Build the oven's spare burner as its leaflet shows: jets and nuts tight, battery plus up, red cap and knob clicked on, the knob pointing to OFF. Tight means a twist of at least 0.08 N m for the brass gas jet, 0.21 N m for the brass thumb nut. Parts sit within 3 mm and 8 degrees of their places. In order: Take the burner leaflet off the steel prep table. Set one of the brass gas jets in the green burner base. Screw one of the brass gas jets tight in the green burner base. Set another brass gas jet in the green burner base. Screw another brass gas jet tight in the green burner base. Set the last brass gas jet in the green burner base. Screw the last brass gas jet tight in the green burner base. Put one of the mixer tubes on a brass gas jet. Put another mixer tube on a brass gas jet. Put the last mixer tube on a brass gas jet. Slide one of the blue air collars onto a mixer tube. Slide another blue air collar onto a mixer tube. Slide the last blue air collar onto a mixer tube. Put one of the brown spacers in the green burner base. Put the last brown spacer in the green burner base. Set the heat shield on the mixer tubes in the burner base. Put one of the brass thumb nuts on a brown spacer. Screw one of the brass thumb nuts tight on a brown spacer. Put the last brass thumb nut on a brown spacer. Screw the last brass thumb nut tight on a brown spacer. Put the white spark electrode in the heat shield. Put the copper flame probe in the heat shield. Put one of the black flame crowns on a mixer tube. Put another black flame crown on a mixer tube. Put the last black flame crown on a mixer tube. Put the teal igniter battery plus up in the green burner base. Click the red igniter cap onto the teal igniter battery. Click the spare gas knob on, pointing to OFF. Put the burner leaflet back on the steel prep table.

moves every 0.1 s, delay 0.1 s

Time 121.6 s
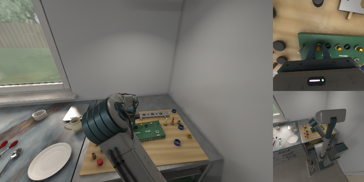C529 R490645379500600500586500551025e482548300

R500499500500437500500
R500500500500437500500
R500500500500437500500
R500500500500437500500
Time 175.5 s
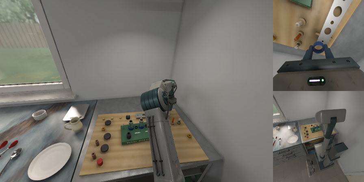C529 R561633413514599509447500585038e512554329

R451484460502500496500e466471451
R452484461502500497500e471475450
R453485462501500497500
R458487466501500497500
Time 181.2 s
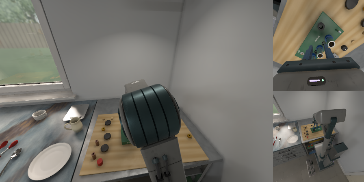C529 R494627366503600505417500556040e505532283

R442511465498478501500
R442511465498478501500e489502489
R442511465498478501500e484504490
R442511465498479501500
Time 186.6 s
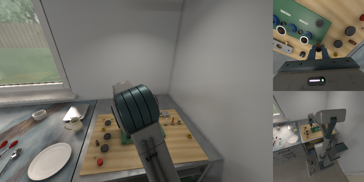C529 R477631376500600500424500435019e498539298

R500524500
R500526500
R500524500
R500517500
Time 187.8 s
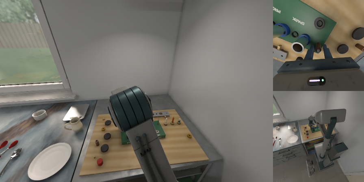C529 R477643376500600500425500434032e495542302

R500495500
R500487500
R497474498500502500500
R493462495500504500500
R482463489500511500500
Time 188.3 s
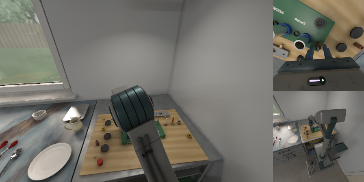C529 R476638376500600500424500435032e497540300

R468476481500519501500e492496480
R455495473500526500508
R446512469500529500500
R445522467499528500500
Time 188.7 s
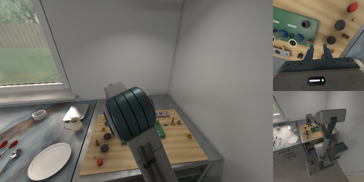C529 R462629368500600501409500459040e492539291

R447524469499525501500
R453521472500520500500
R462518477500515500500
R474515484500509501500
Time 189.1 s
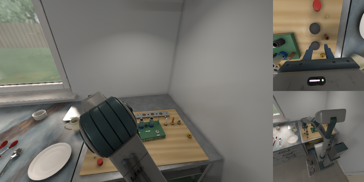C529 R444637357500600500401500487040e484542287

R487513492500504501500
R496509497
R499505500500501500500
hold
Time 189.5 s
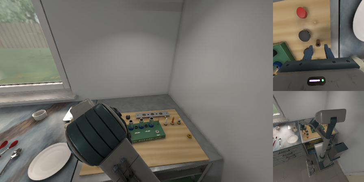C529 R436642353500600500400500496040e479545286

hold
hold
hold
R502505499
R502510499500499500500
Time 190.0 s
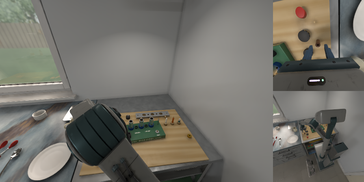C529 R436643353500600500400500497040e479545286

R502516500
R501518500
R501515500e493506501
R500509500
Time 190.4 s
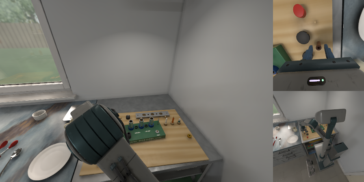C529 R437649352500600500400500496040e478546287

R500504500
R500502500500500500460
hold
hold
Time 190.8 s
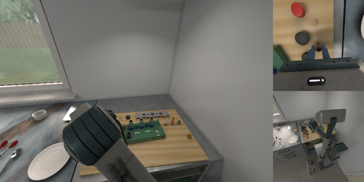C529 R437651353500600500400500496019e476548287

hold
R500499500
R500493500
R500484500
R501469500
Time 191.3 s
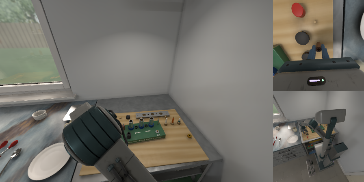C529 R437648352500600500400500496019e477547287

R502458501
R508452503
R517453506
R533461511
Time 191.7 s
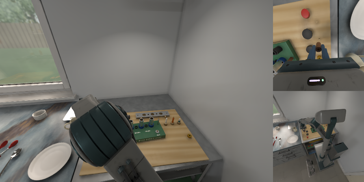C529 R439633353500600500400500496019e482542285

R547472516
R558484520499501500500e526488502
R561492522e523490504
R562497522e521492506
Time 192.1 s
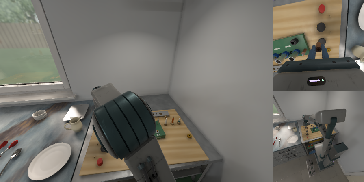C529 R458622360500600500400500496019e494536284

R563497523e521493507
R564497522e519496508
R564497522500501499500e517497509
R563497522e514499511
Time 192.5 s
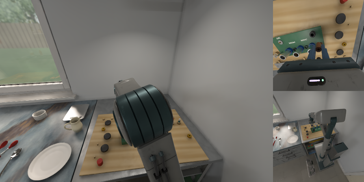C529 R487621370500600500400500497019e504534288

R563497522e512500513
R563498522e511502516
R563498522501501500500e510503519
R563497522e509505521
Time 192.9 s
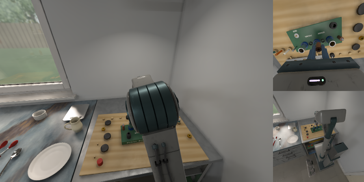C529 R512620378500600500400500498019e508534295

R562497521
R557500519
R549504517
R534513512
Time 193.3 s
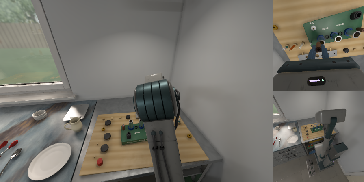C529 R533620385499600500400499498019e511536302

R521520507
R509520503
R503514501
R500507500
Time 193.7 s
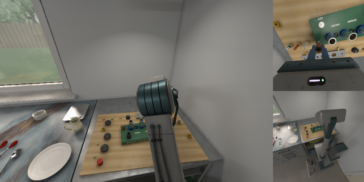C529 R541627388500600500400500498019e513540309

hold
R500500500
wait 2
R500502500
R500505500501501500500
R500509500
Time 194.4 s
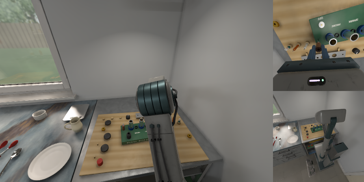C529 R541628388500600500400500498019e513540310

R500511500
R500518500
R500524500
R500526500
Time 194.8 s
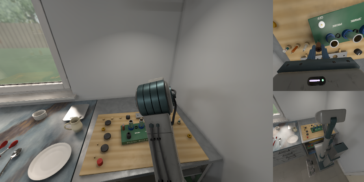C529 R541634388500600501400500499019e512541312

R500522500e494507509
R500515500
R500509500
R500504500
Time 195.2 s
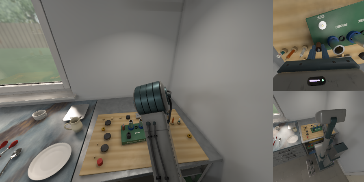C529 R541642388500600501400500499019e511544315

hold
hold
R500501500500500500513
hold
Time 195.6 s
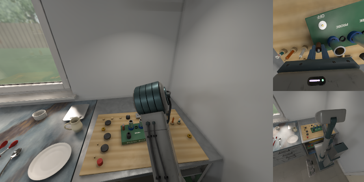C529 R541643388500600501400500499019e511544315

hold
hold
R500495499
R500488500
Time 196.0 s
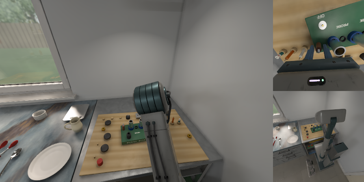C529 R541643388500600501400500499032e511543315

R500477503500504500500
R499467509500512500500
R497469519500526500500
R495482529499542500500
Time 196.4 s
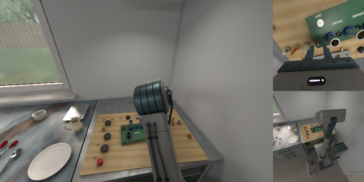C529 R540631392500600502401500516032e510543314

R494499538499554500540
R493512545499559500540e479541543
R492520548500559501532e483548545
R492526549500557501500
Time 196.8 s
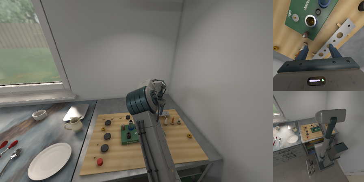C529 R537634408501600500441501581078e503558329

R494529541501548501500
R496531528501534500500
R498527515501519500500
R499520506501508500500
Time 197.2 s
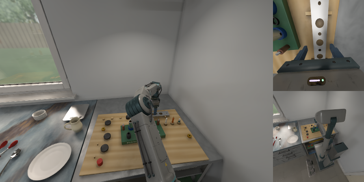C529 R535645421501600499488501599078e502573341

R501511501
R500504499
hold
hold
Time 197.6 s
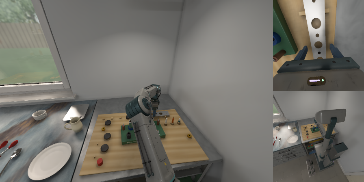C529 R535648421500600500490500600078e502573341

R500500500
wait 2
R500507500
R500513499
R500515499
R500511500
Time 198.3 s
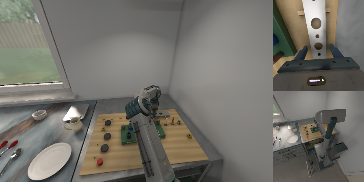C529 R535652421500600500490500599078e501575342

R500507500
R500503500500500501460
R500500500500500501460
R500499500500500500460
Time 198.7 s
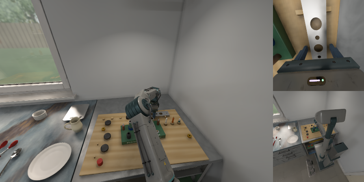C529 R535654421500600500490500600055e502575342

R500500500500500500490
R500499500500500500490
R500493500500500500490
R500483500
R499468499e500490494
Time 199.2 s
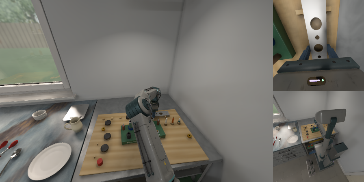C529 R535654421500600500490500599056e502575342

R498455497e500486491
R494450491500499500500
R489452482500498500500
R478462468502497500500
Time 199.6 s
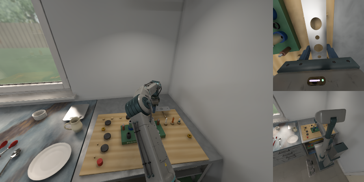C529 R533636419500600500489500599056e501566336

R470473456505497501500
R464483448507497501500
R464490446507497501500e479461435
R466494449506498501500
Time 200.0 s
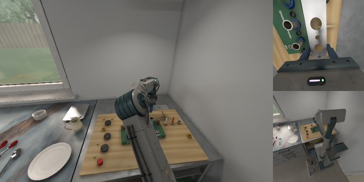C529 R521626401499600508485492599056e492549312

R469496455506498501500
R477502465506499501500
R484509475506499501500
R491512487506499501500
